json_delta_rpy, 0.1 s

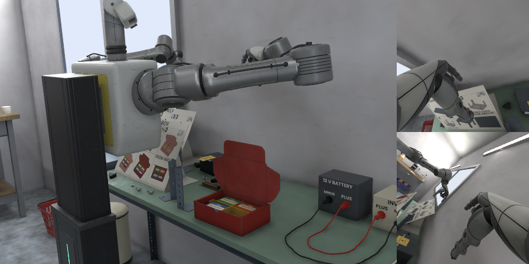R 589 -67 481, 32 58 -75, 16 74 65, 74, tips 9 -10 133, 17 112 134, 6 47 80, -11 43 71. L 618 421 393, 0 0 -100, -94 -34 0, 57, tips 10 -1 134, 16 -101 136, 7 -47 80, -11 -43 71. Base. Camera -590 -1201 613, 61 76 -22, 77 -63 -5

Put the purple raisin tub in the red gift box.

{"right": {"position": {"x": -5.1, "y": 2.5, "z": -11.6}, "rotation": {"roll": -4.7, "pitch": -0.1, "yaw": 2.2}}}
